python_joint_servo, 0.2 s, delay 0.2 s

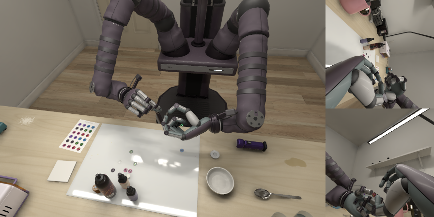R joints -4 48 -31 93 119 94 -114, 665 -101 910, 33 91 -26, 54 4 84, 11, tips 16 23 121, 16 62 123, 6 35 80, -9 32 70, -22 32 62. L joints -19 63 -30 68 100 79 -3, 669 -90 905, -34 -91 25, -77 42 47, 0, tips 17 -29 121, 17 -53 123, 7 -35 76, -9 -32 67, -22 -32 60. Torso joints 390. Camera 1041 -12 1338, -66 -15 -73, -18 98 -4
right.servo_j([-0.064, 0.832, -0.539, 1.618, 2.084, 1.633, -1.989])
right.gripper.move(0.011)
right.move_thumb(0.016, 0.023, 0.121)
right.move_index(0.016, 0.062, 0.123)
right.move_middle(0.006, 0.035, 0.080)
right.move_ring(-0.009, 0.032, 0.070)
right.move_little(-0.022, 0.032, 0.062)
left.servo_j([-0.327, 1.097, -0.529, 1.182, 1.749, 1.383, -0.055])
left.gripper.move(0.000)
left.move_thumb(0.017, -0.029, 0.121)
left.move_index(0.017, -0.053, 0.123)
left.move_middle(0.007, -0.035, 0.076)
left.move_ring(-0.009, -0.032, 0.067)
left.move_little(-0.022, -0.032, 0.060)
torso.move(0.390)

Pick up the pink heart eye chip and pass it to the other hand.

right.servo_j([-0.068, 0.838, -0.534, 1.617, 2.089, 1.627, -1.995])
right.move_index(0.015, 0.061, 0.123)
right.move_little(-0.022, 0.032, 0.063)
left.servo_j([-0.326, 1.094, -0.527, 1.188, 1.752, 1.382, -0.054])
left.move_index(0.017, -0.052, 0.122)
